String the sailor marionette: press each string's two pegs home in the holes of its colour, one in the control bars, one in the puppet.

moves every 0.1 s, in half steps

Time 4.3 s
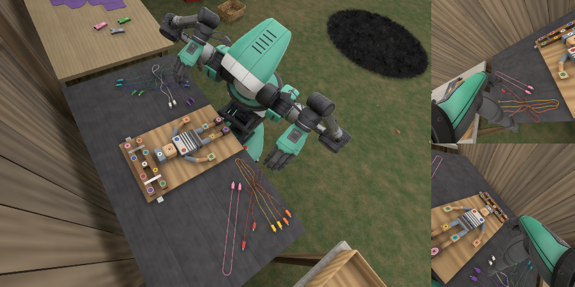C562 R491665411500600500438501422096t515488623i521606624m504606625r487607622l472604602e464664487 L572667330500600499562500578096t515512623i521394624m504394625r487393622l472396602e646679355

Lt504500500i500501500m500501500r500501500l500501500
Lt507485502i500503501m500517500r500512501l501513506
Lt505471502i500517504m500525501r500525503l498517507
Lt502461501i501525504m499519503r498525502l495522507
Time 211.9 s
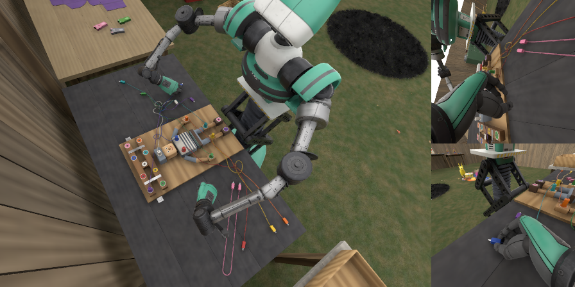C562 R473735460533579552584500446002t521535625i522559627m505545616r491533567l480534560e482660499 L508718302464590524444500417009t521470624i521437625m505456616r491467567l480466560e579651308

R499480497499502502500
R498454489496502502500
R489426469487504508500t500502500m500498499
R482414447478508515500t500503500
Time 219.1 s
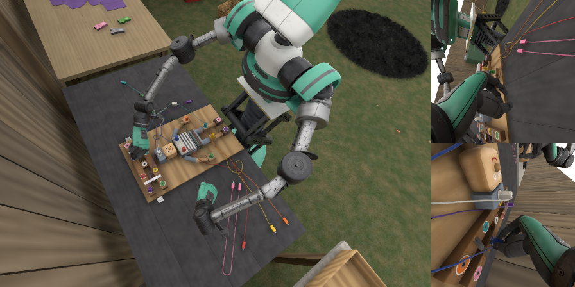C562 R432723345441570460556500417000t522536625i521559627m505543615r491533567l480534560e479670456 L509718302464590524444500417009t521470624i521437625m505456616r491467567l480466560e579651308

Rt502493500i500502500m500501501
Rt504495499i500503500
Rt506496498i500504500
Rt501494499i500502500m500503502
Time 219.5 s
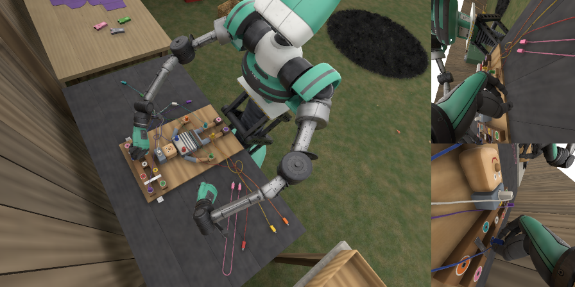C562 R432723345441570460556500417006t527531624i521563627m505542614r491533567l480534560e479670456 L508718302464590524444500417009t521470624i521437625m505456616r491467567l480466560e579651308

Rt498496500i500499500m500505504
Rt497498501m500504503
Rt498500501m500504504
Ri500499500m499505504
Rm499506504
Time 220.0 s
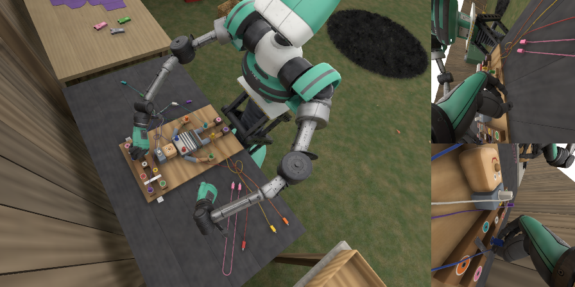C562 R432723345441570460556500417009t524528625i521561627m505543615r491533567l480534560e479670456 L508718302464590524444500417009t521470624i521437625m505456616r491467567l480466560e579651308

Rm499507505
hold
Rm500505504
Ri500498500
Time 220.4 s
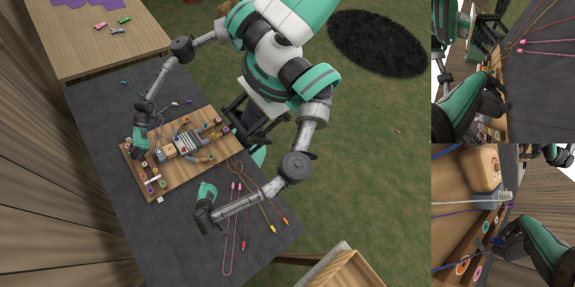C562 R432723345441570460556500417010t524528625i521561627m505545616r491533567l480534560e479670456 L508718302464590524444500417009t521470624i521437625m505456616r491467567l480466560e579651308

Rm501504504
R502514501i500497500m501503504
R501516503
R499520502i500498499m500503504
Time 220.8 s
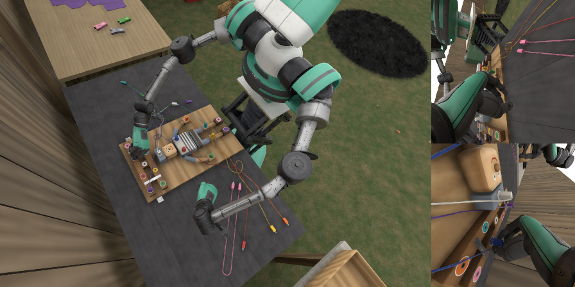C562 R432723345441570460556500417009t524528625i522559627m505543615r491533567l480534560e479670456 L509718302464590524444500417009t521470624i521437625m505456616r491467567l480466560e579651308

R499522502i500500499m499505505
R498524499i500502500m498508507
R497524501m497512508
R500526500m496515509
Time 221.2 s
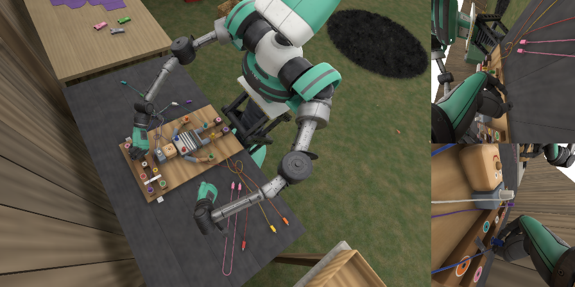C562 R432723344441570460556500417008t524528625i522560627m505541614r491533567l480534560e480670455 L509718302464590524444500417009t521470624i521437625m505456616r491467567l480466560e579651308

R500528500m497517510
Rm499518511
R503524502m501518511
R507502507i500499500m502517510
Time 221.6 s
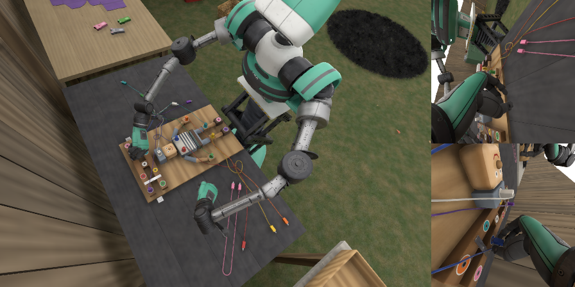C562 R431723345440569460555499417011t524528625i522561627m505546616r491533567l480534560e480670455 L509718303464590524444499417009t521470624i521437625m505456616r491467567l480466560e579651308

R508484513m503515509
R505484511i500497499m503511507
Ri499493498m500501502
Ri499492497m498489494e497492501
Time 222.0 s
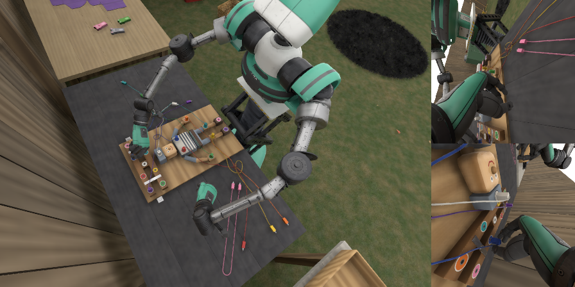C562 R432721346441571461556500417016t524528625i522561627m507557624r491533567l480534560e479669458 L508718302464590524444500417009t521470624i521437625m505456616r491467567l480466560e579651308

Ri499493497m498484490
Ri499494498m499491493
Ri500497500m500498498
R497502498i500500501
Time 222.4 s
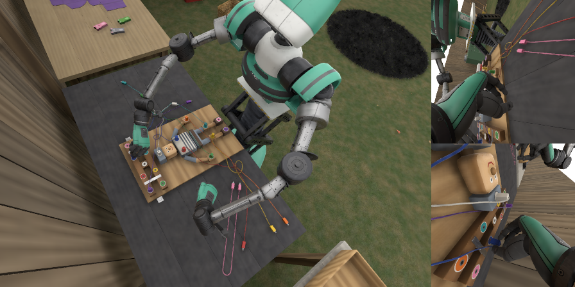C562 R433721346441571461556500417008t524528625i521558626m505543615r491533567l480534560e478668458 L508718302464590524444500417009t521470624i521437625m505456616r491467567l480466560e579651308

R494506494i501502502
R496510492i501504501
R498512496i501504501
R502510497i500501500
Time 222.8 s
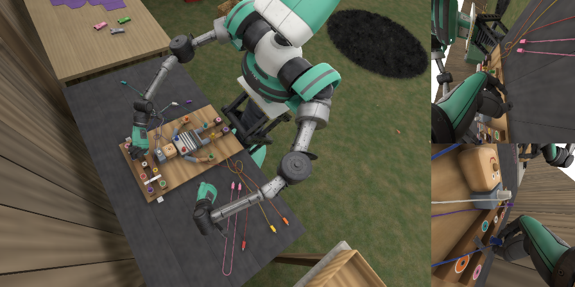C562 R432723345441571461556500417010t524528625i522562628m505544616r491533567l480534560e479669456 L508718302464590524444500417009t521470624i521437625m505456616r491467567l480466560e579651308

R504508498t499501500i499500499
R503508499t498502500i499502499
R500510500
R500512500i500501499
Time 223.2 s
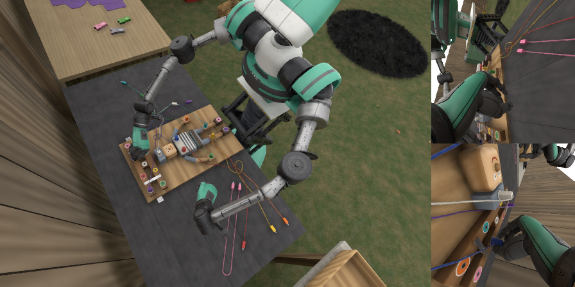C562 R432723345441570460556500417009t522529625i521564627m505543614r491533567l480534560e479669456 L508718302464590524444500417009t521470624i521437625m505456616r491467567l480466560e579651308

R500512500t499501500
Ri500499499m499504504
R501512503m498507506
Rm497510508
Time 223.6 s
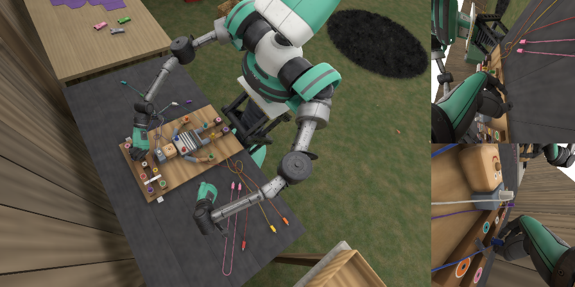C562 R432724344441570460556500417008t521530625i521563626m505542614r491533567l480534560e480670456 L509718302464590524444500417009t521470624i521437625m505456616r491467567l480466560e579651308

Rm497512509
Rm499512509
Rm501511508
Rm501509507
